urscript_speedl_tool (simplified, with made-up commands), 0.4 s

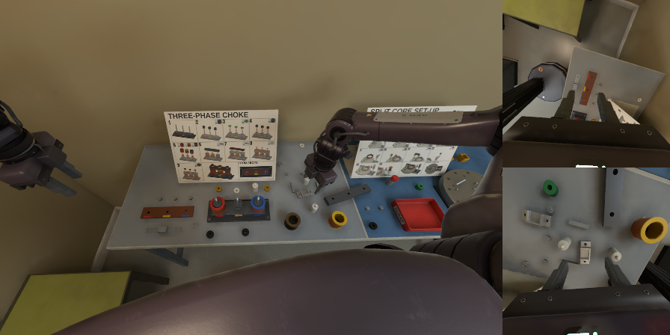R 232 614 351, 0 100 0, 37 0 -93, 66. L -439 398 227, 0 100 0, -22 0 97, 41. Base. Camera 711, 0 82 57, 100 0 0

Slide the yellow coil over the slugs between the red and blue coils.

right: speedl(in_tool([0.002, 0.008, -0.001, 0.01, 0.00, 0.00]), a=5)
right: rq_move(102)
left: speedl(in_tool([-0.004, -0.009, -0.004, 0.00, 0.00, 0.00]), a=5)
left: rq_move(160)
set_base([-0.129, 0.032, -0.441])
